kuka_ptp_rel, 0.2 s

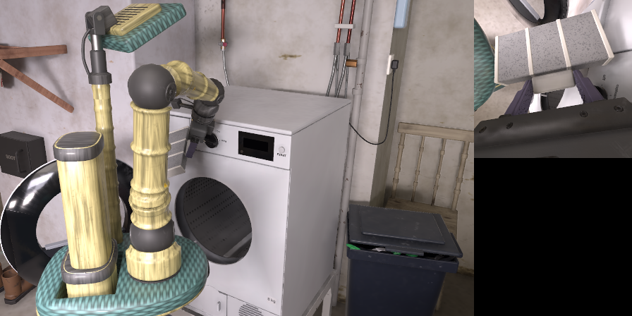R joints -90 -15 -32 121 23 57 -125, 176 303 1097, -25 46 -85, 17 89 43, 69. Torso joints 553. Camera 122 -965 1499, 15 93 -33, 99 -15 2

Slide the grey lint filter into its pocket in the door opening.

PTP_REL {A1 0.57, A2 2.31, A3 3.26, A4 7.27, A5 -5.88, A6 -11.65, A7 -2.87}
GRIP(61.3)
